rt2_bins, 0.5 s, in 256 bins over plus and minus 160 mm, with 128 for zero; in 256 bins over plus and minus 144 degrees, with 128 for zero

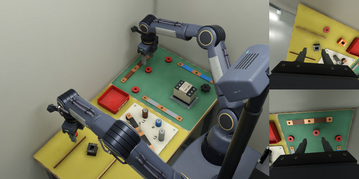R 594 -324 101, 0 0 -100, 4 -100 0, 52. L 534 227 157, 0 -1 -100, 30 -95 1, 52. Base. Camera -159 708 1458, 39 -48 -78, -78 -63 -1

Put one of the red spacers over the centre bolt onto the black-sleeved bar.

0 131 125 97 128 128 128 135 128 128 128 128 128 128 135 128 128 128
